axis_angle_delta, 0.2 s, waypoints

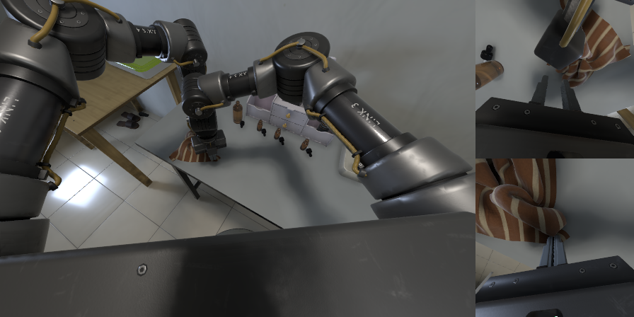R 469 62 21, 1 0 -100, 23 -97 0, 2. L 613 90 88, -4 -1 -100, -23 97 0, 26. Base. Head -5 58. Camera 119 -6 554, 53 -5 -85, -9 -100 0

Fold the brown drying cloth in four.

right position: -1.0 -0.4 -0.2; rotation: -0.26 0.96 -0.14 0.2; gripper: 0.0
left position: -0.3 -0.3 -0.3; rotation: 0.67 -0.74 -0.09 0.6
base: 0.0 0.0 0.0
head: -0.1 0.0
